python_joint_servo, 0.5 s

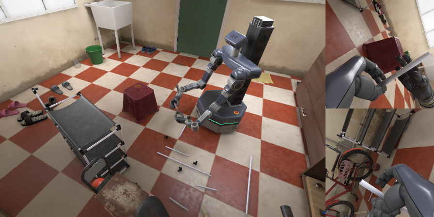R joints -7 26 -20 68 71 -36 41, 564 143 373, -5 100 -2, 93 4 -35, 32, tips 15 23 124, 23 70 126, 6 70 125, -10 40 66, -21 39 59. L joints -1 24 41 58 65 -88 4, 535 155 298, -3 -100 5, -94 4 34, 7, tips 15 -35 124, 24 -57 126, 6 -57 126, -10 -43 56, -22 -42 51. Torso joints 26. Base. Camera 859 1273 1392, -11 -73 -67, -99 14 1
right.servo_j([-0.129, 0.456, -0.346, 1.192, 1.244, -0.620, 0.709])
right.gripper.move(0.032)
right.move_thumb(0.015, 0.023, 0.124)
right.move_index(0.023, 0.070, 0.126)
right.move_middle(0.006, 0.070, 0.125)
right.move_ring(-0.010, 0.040, 0.066)
right.move_little(-0.021, 0.039, 0.059)
left.servo_j([-0.016, 0.411, 0.716, 1.013, 1.130, -1.543, 0.078])
left.gripper.move(0.007)
left.move_thumb(0.015, -0.035, 0.124)
left.move_index(0.024, -0.057, 0.126)
left.move_middle(0.006, -0.057, 0.126)
left.move_ring(-0.010, -0.043, 0.056)
left.move_little(-0.022, -0.042, 0.051)
torso.move(0.026)
base.move(0.000, 0.000, 0.000)

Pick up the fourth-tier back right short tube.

right.gripper.move(0.016)
right.move_thumb(0.015, 0.030, 0.124)
right.move_index(0.024, 0.059, 0.126)
right.move_middle(0.006, 0.061, 0.125)
left.servo_j([-0.016, 0.410, 0.716, 1.014, 1.130, -1.543, 0.079])
left.gripper.move(0.000)
left.move_thumb(0.016, -0.045, 0.121)
left.move_index(0.023, -0.053, 0.124)
left.move_middle(0.005, -0.053, 0.124)
left.move_little(-0.021, -0.041, 0.052)
